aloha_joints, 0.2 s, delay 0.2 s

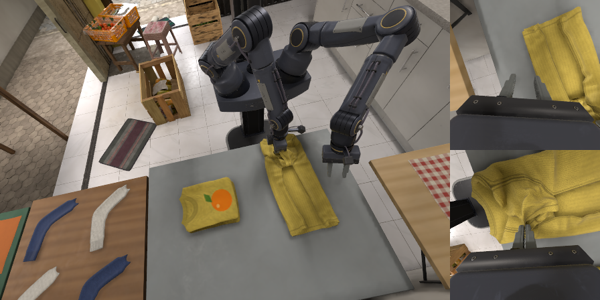R joints -38 59 -19 107 -4 25 -53, 403 -26 64, 0 0 -100, 99 -11 0, 2. L joints 16 57 37 88 -80 50 34, 602 134 134, 35 0 -94, -39 -91 -14, 39. Torso joints 573. Base. Camera 866 -241 911, -53 -1 -85, 20 97 -14
[0.274, 1.002, 0.644, 1.541, -1.392, 0.873, 0.592, 0.35, -0.664, 1.022, -0.329, 1.866, -0.068, 0.440, -0.929, 0.02, 0.573, 0.000, 0.000, 0.000]

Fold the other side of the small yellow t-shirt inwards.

[0.274, 1.002, 0.644, 1.541, -1.392, 0.873, 0.591, 0.35, -0.640, 1.057, -0.355, 1.875, -0.027, 0.389, -0.863, 0.00, 0.573, 0.000, 0.000, 0.000]
